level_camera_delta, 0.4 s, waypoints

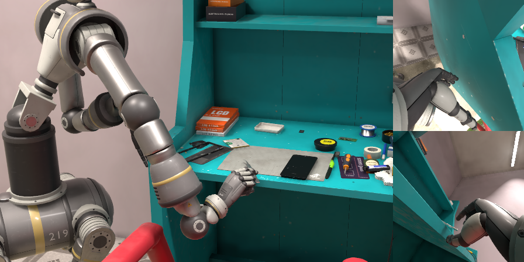R 128 652 1423, 80 19 57, 21 -98 3, 24, tips 13 13 105, 13 63 106, 5 36 63, -9 34 55, -18 33 49. L -157 681 1697, 25 41 -88, -31 -83 -47, 81, tips 13 10 103, 18 -89 104, 3 -89 105, -11 -90 102, -24 -88 86. Camera 1407, -1 34 94, 100 3 0

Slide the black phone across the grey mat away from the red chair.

R506501505500500500489t500512498i501489498m500501500r500500499l501500499 L500500500
